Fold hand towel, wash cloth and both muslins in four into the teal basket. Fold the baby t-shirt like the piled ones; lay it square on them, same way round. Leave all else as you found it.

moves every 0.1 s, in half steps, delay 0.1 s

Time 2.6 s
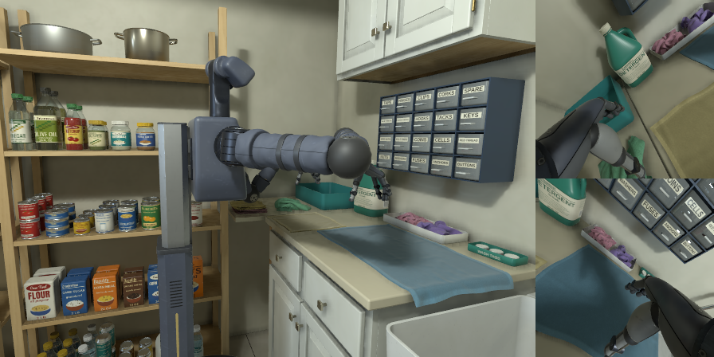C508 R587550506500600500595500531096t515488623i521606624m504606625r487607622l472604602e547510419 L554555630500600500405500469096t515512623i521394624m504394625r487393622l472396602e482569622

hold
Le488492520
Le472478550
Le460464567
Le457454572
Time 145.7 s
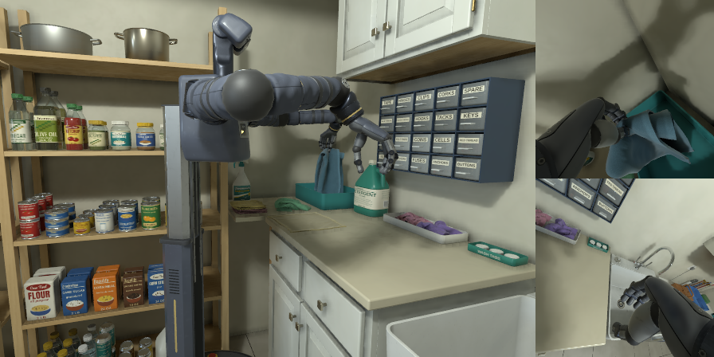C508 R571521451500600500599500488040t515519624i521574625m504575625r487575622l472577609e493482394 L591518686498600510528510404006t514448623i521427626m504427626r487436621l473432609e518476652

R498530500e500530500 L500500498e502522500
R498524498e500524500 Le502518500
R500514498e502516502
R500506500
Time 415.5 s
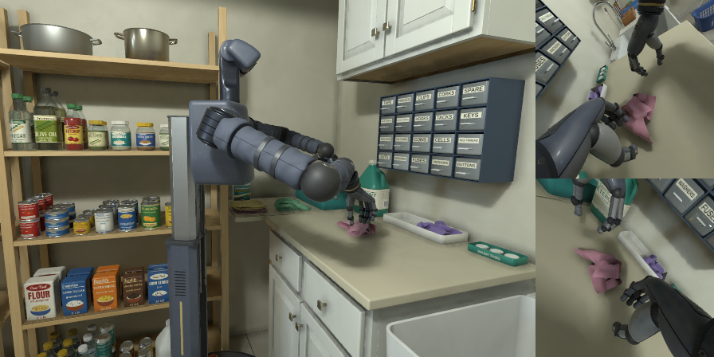C508 R583573517500600500581500559039t515520624i521574625m504574625r487575622l472577609e533526428 L582563570500600500432500573043t515482624i521424625m504424626r488424621l472422609e522498652

L498502498500482500500l500496500
L498502500500482500500r500498500
L500502500500480500500
L500504500500478500500
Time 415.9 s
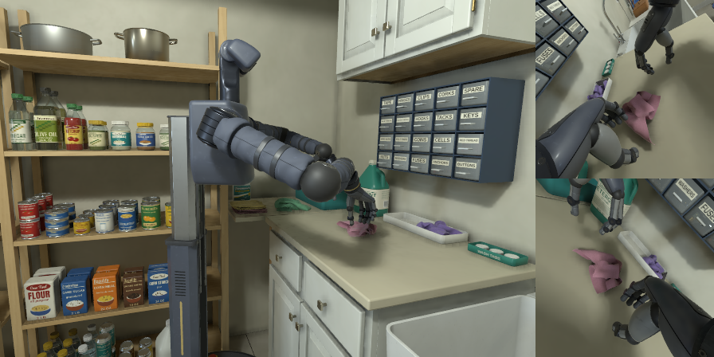C508 R583573517500600500581500558039t515520624i521574625m504574625r487575622l472577609e533526428 L582564570500600500423500563053t515487624i521419625m504419625r487419621l472417609e522499652

L500504498500478500500
L500504498500478500500
L500506498500476500500
L498506498500476500500
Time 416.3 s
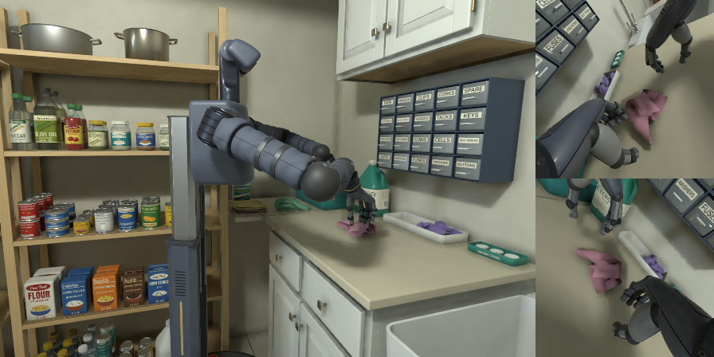C508 R583573517500600500581500558039t515520624i521574625m504574625r487575622l472577609e533526428 L582565569500600500413500549053t515487624i521419625m504419625r487419621l472417609e523500651

L500506498500476500500e511504493
L500506498500474500500
L500506498500474500500
L500506500500474500500
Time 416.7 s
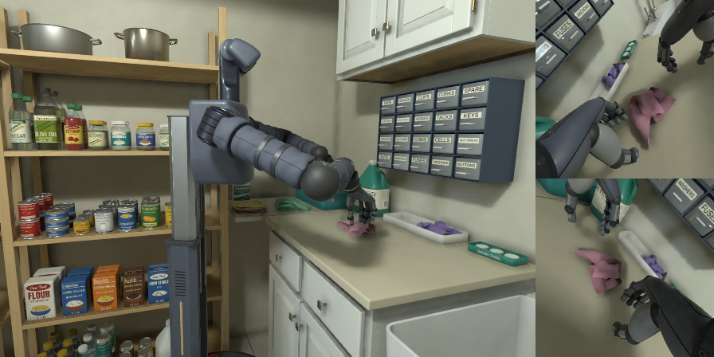C508 R583573517500600500581500558039t515520624i521574625m504574625r487575622l472577609e533525428 L582566569500600499405500532053t515487624i521419625m504419625r487419621l472417609e525501650

L500508498502472500500
L498510498502472500500
L500508498500474500500e520506483
L500508498500472500500e522504483
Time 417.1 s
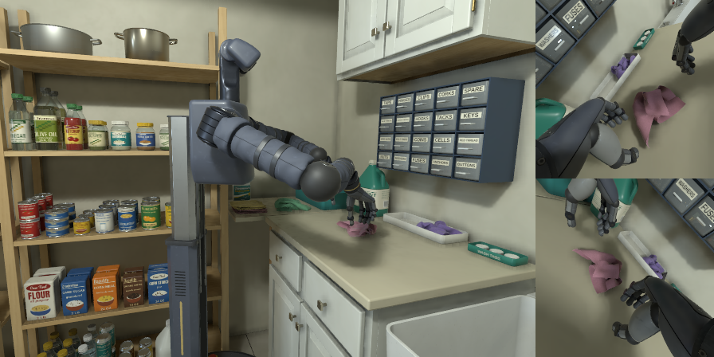C508 R583573517500600500581500558039t515520624i521574625m504574625r487575622l472577609e533525428 L582568569500600500401500512053t515487624i521419625m504419625r487419621l472417609e528504647

L500508498500472500500
L500508498500472500500
L500508498500472500500
L500508498502472500500
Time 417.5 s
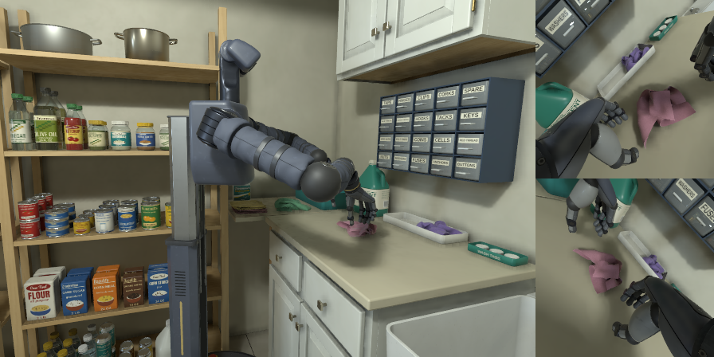C508 R583573517500600500581500558039t515520624i521574625m504574625r487575622l472577609e533526428 L582570569500600499400500490053t515487624i521419625m504419625r487419621l472417609e533505643

L500508496502472500500
L500508496500474500500
L502510498500474500500
L500510498500474500500
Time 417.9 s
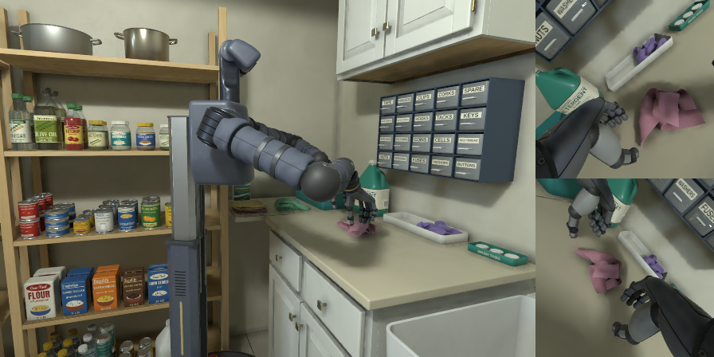C508 R583573517500600500581500558039t515520624i521574625m504574625r487575622l472577609e533526428 L582572568500600500405500470053t515487624i521419625m504419625r487419621l472417609e537509638

L500510496500474500500
L500510496500474500500e519508475
L500512496500474500500
L502512498500474500500
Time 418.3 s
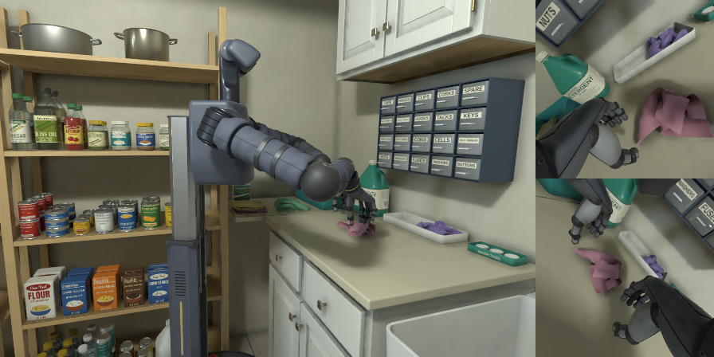C508 R583573517500600500581500558039t515520624i521574625m504574625r487575622l472577609e533526428 L582574567501600500412500452053t515487624i521419625m504419625r487419621l472417609e541511634

L500514498500476502500
L500516498500478500500
L500518500500480500500
L500520500500482500500
